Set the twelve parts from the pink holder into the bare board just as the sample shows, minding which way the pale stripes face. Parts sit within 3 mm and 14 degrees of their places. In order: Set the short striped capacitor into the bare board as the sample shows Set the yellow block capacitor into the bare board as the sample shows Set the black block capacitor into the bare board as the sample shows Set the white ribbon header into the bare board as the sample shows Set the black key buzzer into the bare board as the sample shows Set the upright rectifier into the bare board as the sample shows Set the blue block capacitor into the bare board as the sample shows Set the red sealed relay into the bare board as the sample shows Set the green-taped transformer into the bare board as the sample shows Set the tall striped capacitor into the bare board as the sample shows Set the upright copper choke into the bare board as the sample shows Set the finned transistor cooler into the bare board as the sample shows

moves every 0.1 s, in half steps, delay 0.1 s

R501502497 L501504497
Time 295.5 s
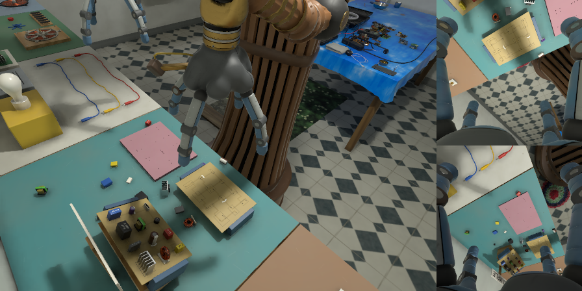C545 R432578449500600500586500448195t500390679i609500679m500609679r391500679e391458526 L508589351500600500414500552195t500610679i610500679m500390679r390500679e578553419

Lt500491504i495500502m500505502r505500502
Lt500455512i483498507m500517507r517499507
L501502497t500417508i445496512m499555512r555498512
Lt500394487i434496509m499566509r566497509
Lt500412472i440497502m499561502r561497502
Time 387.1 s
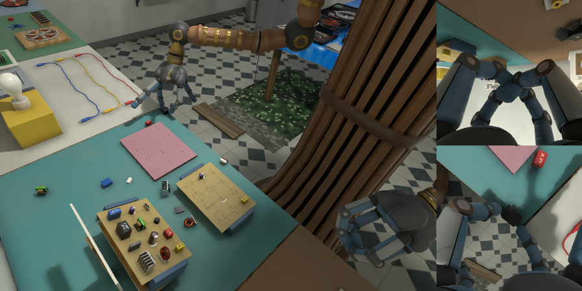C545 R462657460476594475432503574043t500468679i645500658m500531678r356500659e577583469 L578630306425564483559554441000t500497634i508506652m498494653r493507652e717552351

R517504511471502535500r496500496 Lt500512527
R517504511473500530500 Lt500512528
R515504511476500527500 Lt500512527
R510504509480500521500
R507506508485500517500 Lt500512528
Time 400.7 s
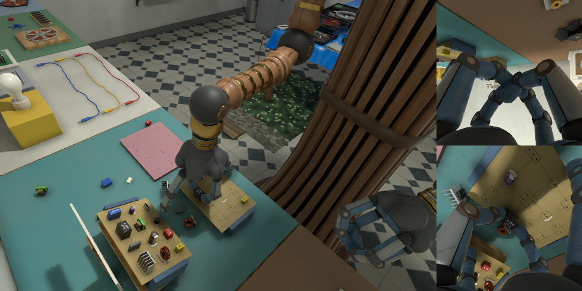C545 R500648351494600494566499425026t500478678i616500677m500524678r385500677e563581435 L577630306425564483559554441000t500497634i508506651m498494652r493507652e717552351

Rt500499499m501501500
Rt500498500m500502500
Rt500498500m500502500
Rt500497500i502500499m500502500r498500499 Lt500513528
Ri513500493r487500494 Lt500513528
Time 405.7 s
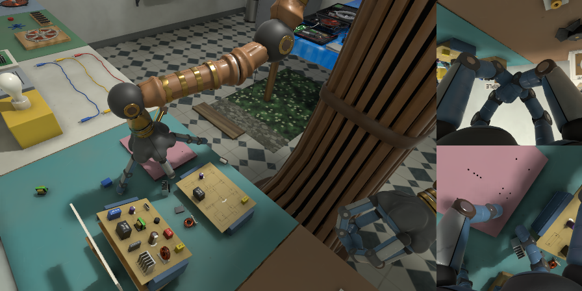C545 R473655377521597514553501415038t500471679i643500660m500529678r351500655e541571416 L577630306425564483559554441000t500497634i508506651m498494652r493508652e717552351

R496500500
R496492500
R496478500r502500502e534518517
R496470500r500500501
R496480500r499500500
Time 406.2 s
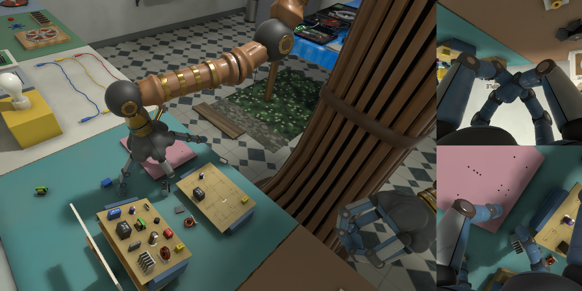C545 R473651377522596514553501415038t500471679i643500660m500529678r355500658e542570415 L577630306425564483559554441000t500497634i508506651m498494652r493508652e717552351

hold
Lt500512528
hold
hold
Lt500512528
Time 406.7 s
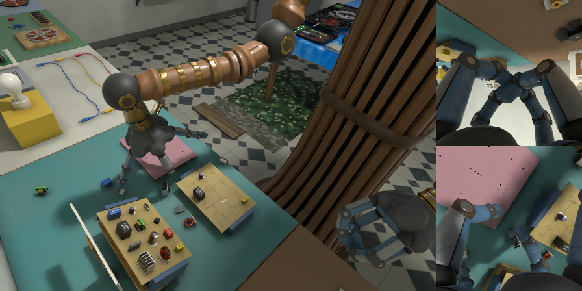C545 R473648377522596515553501415038t500471679i643500660m500529678r354500658e542570415 L577630306425564483559554441000t500496634i508506651m498494652r493508652e717552351

Rt500496502m500504502
Rt500476507m500523507 Lt500513528
Rt500453507m500552507
Rt500437500m500567500 Lt500512528
Rt500446494m500557493
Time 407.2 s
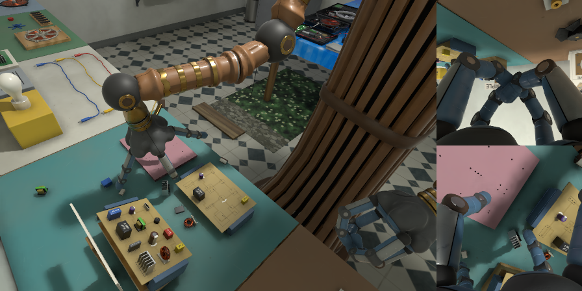C545 R473648377522596515553501415111t500435687i643500660m500565687r354500658e542570415 L577630306425564483559554441000t500497634i508506651m498494652r493507651e717552351

Rt500470493
Rt500486495
hold
hold
hold
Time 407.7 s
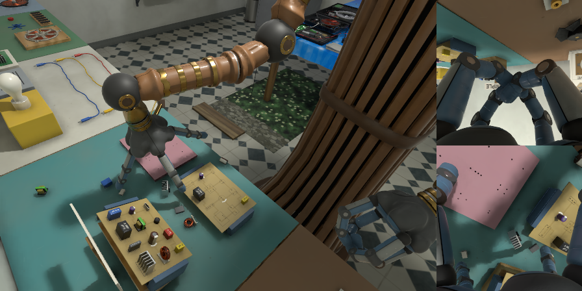C545 R473648377522596515553501415195t500390679i643500660m500609679r354500658e542570415 L577630306425564483559554441000t500497634i508506651m498494652r493508651e717552351

hold
R495478498t500510500i503500498m500495500
R495448498502504499500t500514500m500489500
R492442497506526504500t500512500m500489500
R490452495510550509500t500507500m500489500
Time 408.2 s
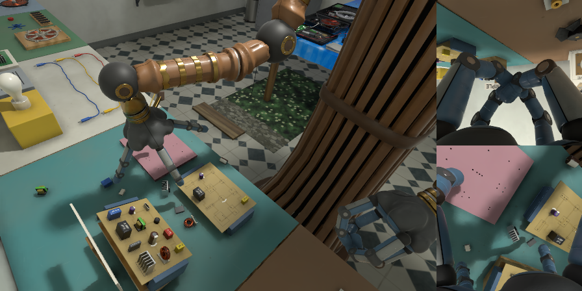C545 R473640376522596515550502413180t500401679i645500658m500601679r354500658e542570415 L577630306425564483559554441000t500497634i508506651m498494652r493507652e717552351

R486474492513564512500t500505500m500489500 Lt500512528
R486496492513570512500t500504500m500489500
R484506493511572513500t500506500m500489500
R482506492511572513500t500507500m500489500e536512505 Lt500512528
R484506491511572513500t500508500m500489500e537512503 Lt500513528
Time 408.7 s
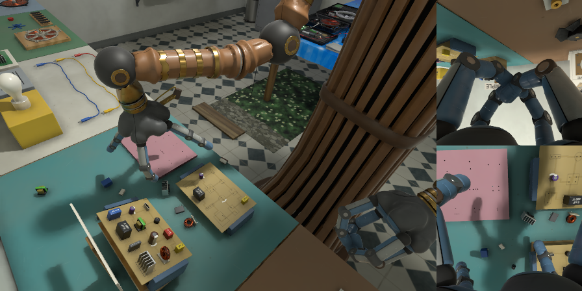C545 R470634375518598512486515402153t500411679i646500657m500584679r354500658e544570412 L577630306425564483559554441000t500496634i508506651m498494652r493508651e717552351

R486506492511574513500t500508500m500489500e537514507 Lt500513528
R484506493510574513500t500508500m500489500
R484506493509572512500t500508500m500488500 Lt500512528
R484506493509572512500t500508500m500488500
R484506493507572512500t500508500m500488500
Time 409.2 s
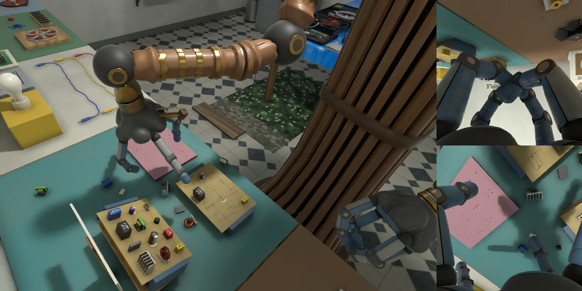C545 R467634373515598510424518437123t500424679i646500657m500566679r354500658e546568407 L578630306425564483559554441000t500497633i508506651m498494652r493508651e717552351

R486506492506572510500t500509500m500488500
R484506493506574510500t500511500m500487500e539510500
R484508493506574510500t500512500m500487498
R484506493506574509500t500512500m500487493
R486506492506574509500t500512500m500488489
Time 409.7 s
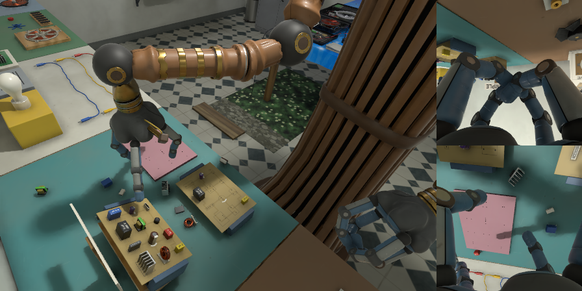C545 R464634371510599507401510504087t500441679i646500657m500547678r354500658e548566402 L578630306425564483559554441000t500497633i508506651m498494652r493508651e717552351

R486506492504574509500t500513498m500489486
R486508492504574509500t500513493m500489490
R484508493503574507500t500511489m500489495e542506492
R486506492501574508500t500510489m500496499e543504490
R486506492503574507500t500512491m500495500 Lt500512528
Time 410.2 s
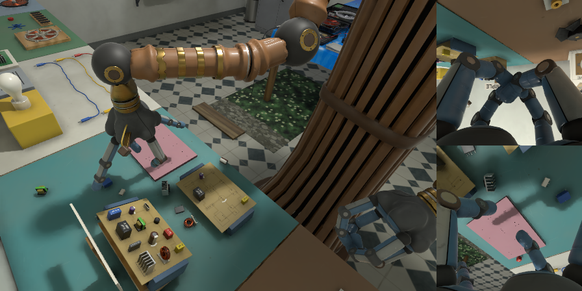C545 R461634369506600504429502570048t500461670i646500657m500529663r354500658e550563396 L577630306425564483559554441000t500497634i508506651m497494652r493508651e717552351

R486506492502574506500t500510495
R481508490500574506500t500507498
R467508481500574506500m500499500 Lt500512529
R450510470500572506500t500496500i498500502m500493496r501500501
R430526459498562505500t500493500i501500500m499500500r500500499 Lt500513528
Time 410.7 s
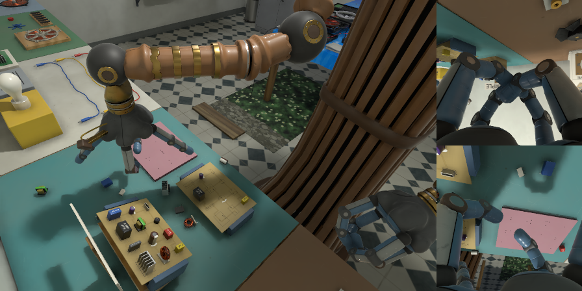C545 R455634365502600502493498600033t500473663i646500657m500525663r354500658e549557389 L578630306425564483559554441000t500496635i508506651m498494652r493508651e717552351

R422546453498550505500t500501500m500501501
R444566466499530503500t500505498i499500500m500499499r499500499
R474580484499512503500t500511494i496500504m500489493r501500500
R491574495t500503500i501500499m500502501r496500496 Lt500512528
R495556498i504500496m500505503 Lt500512529
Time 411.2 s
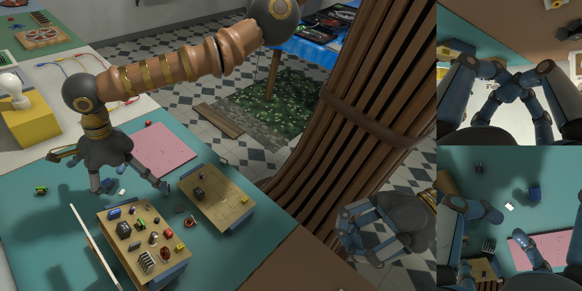C545 R442648358500600501526499597022t500477660i642500661m500518659r360500663e531548387 L577630306425564483559554441000t500497634i508506651m497494652r493507651e717552351

R495536498i503500497r497500497 Lt500512528
R494520496r497500497 Lt500512529
Rr497500497 Lt500512528
Rr496500497 Lt500512529
R495514498 Lt500512528
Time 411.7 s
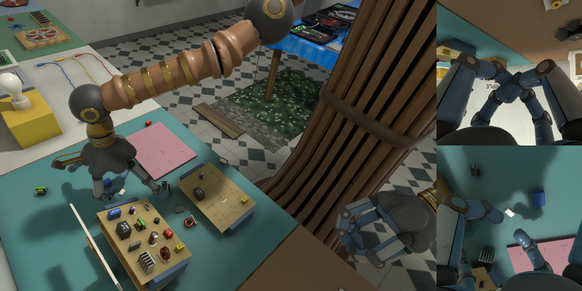C545 R442653358499600500525500597030t500475663i646500658m500525663r362500664e529548389 L577630306425564483559554441000t500497634i508506651m497494652r493508651e717552351

R495536498499500498500r495500496
R495556498499500496500r495500496 Lt500512528
R493558498r495500496
R491550495
R493534494
